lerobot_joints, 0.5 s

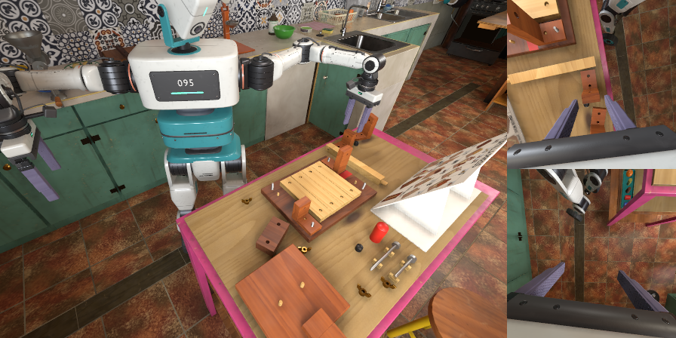R joints 105 85 -90 121 -81 102 -77, 341 -390 175, 0 0 -100, 92 40 0, 128. L joints 91 142 -86 103 90 -95 78, 37 652 118, 0 0 -100, -89 -46 0, 64. Torso joints 381. Base. Camera 882 137 678, -73 8 -68, 9 100 1
{"right_j1.pos": 105.2, "right_j2.pos": 85.2, "right_j3.pos": -90.2, "right_j4.pos": 121.0, "right_j5.pos": -81.2, "right_j6.pos": 102.2, "right_j7.pos": -76.8, "right_grip.pos": 100, "left_j1.pos": 90.8, "left_j2.pos": 141.9, "left_j3.pos": -86.1, "left_j4.pos": 102.8, "left_j5.pos": 90.3, "left_j6.pos": -94.6, "left_j7.pos": 78.0, "left_grip.pos": 50, "t1.pos": 381.2, "forward.pos": 0.0, "left.pos": 0.0, "turn_left.pos": 0.0}

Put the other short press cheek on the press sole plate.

{"right_j1.pos": 105.2, "right_j2.pos": 85.2, "right_j3.pos": -90.3, "right_j4.pos": 121.0, "right_j5.pos": -81.2, "right_j6.pos": 102.2, "right_j7.pos": -76.8, "right_grip.pos": 100, "left_j1.pos": 91.8, "left_j2.pos": 142.0, "left_j3.pos": -89.8, "left_j4.pos": 103.3, "left_j5.pos": 88.9, "left_j6.pos": -91.8, "left_j7.pos": 79.0, "left_grip.pos": 50, "t1.pos": 381.2, "forward.pos": 0.0, "left.pos": 0.0, "turn_left.pos": 0.0}
